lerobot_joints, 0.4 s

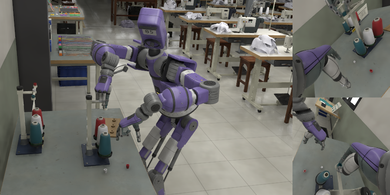R joints 130 -3 -90 77 78 -64 46, 507 220 327, -1 3 -100, 75 66 1, 4, tips 15 33 124, 16 60 126, 7 45 63, -10 43 56. L joints 131 87 -108 101 107 -53 -28, 473 389 217, 0 0 -100, -81 58 0, 58, tips 15 5 125, 16 -92 126, 6 -44 75, -10 -41 66. Torso joints 426. Base. Camera 1189 1596 985, -52 -77 -37, -84 53 6
{"right_j1.pos": 130.1, "right_j2.pos": -3.4, "right_j3.pos": -89.7, "right_j4.pos": 77.4, "right_j5.pos": 78.5, "right_j6.pos": -63.6, "right_j7.pos": 45.9, "right_grip.pos": 4, "right_thumb_x.pos": 15.1, "right_thumb_y.pos": 32.9, "right_thumb_z.pos": 124.2, "right_index_x.pos": 16.1, "right_index_y.pos": 59.7, "right_index_z.pos": 125.6, "right_middle_x.pos": 6.6, "right_middle_y.pos": 44.5, "right_middle_z.pos": 62.7, "right_ring_x.pos": -10.1, "right_ring_y.pos": 43.2, "right_ring_z.pos": 56.0, "left_j1.pos": 130.5, "left_j2.pos": 87.0, "left_j3.pos": -107.6, "left_j4.pos": 100.7, "left_j5.pos": 106.9, "left_j6.pos": -52.7, "left_j7.pos": -28.1, "left_grip.pos": 61, "left_thumb_x.pos": 15.2, "left_thumb_y.pos": 5.2, "left_thumb_z.pos": 124.7, "left_index_x.pos": 15.5, "left_index_y.pos": -92.4, "left_index_z.pos": 125.8, "left_middle_x.pos": 6.0, "left_middle_y.pos": -43.7, "left_middle_z.pos": 74.6, "left_ring_x.pos": -9.8, "left_ring_y.pos": -40.6, "left_ring_z.pos": 66.3, "t1.pos": 425.5, "forward.pos": 0.0, "left.pos": 0.0, "turn_left.pos": 0.0}

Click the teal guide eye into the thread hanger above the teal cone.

{"right_j1.pos": 131.0, "right_j2.pos": -3.0, "right_j3.pos": -88.3, "right_j4.pos": 77.1, "right_j5.pos": 79.8, "right_j6.pos": -64.7, "right_j7.pos": 44.3, "right_grip.pos": 12, "right_thumb_x.pos": 15.0, "right_thumb_y.pos": 26.8, "right_thumb_z.pos": 123.9, "right_index_x.pos": 15.5, "right_index_y.pos": 66.7, "right_index_z.pos": 125.4, "right_middle_x.pos": 6.6, "right_middle_y.pos": 44.5, "right_middle_z.pos": 64.7, "right_ring_x.pos": -10.1, "right_ring_y.pos": 42.2, "right_ring_z.pos": 57.0, "left_j1.pos": 126.4, "left_j2.pos": 85.4, "left_j3.pos": -109.5, "left_j4.pos": 100.9, "left_j5.pos": 103.5, "left_j6.pos": -45.6, "left_j7.pos": -23.7, "left_grip.pos": 35, "left_thumb_x.pos": 15.2, "left_thumb_y.pos": -12.1, "left_thumb_z.pos": 124.7, "left_index_x.pos": 15.5, "left_index_y.pos": -75.1, "left_index_z.pos": 125.6, "left_middle_x.pos": 6.0, "left_middle_y.pos": -43.7, "left_middle_z.pos": 74.5, "left_ring_x.pos": -9.8, "left_ring_y.pos": -40.6, "left_ring_z.pos": 66.4, "t1.pos": 425.5, "forward.pos": -0.1, "left.pos": 0.0, "turn_left.pos": 0.0}
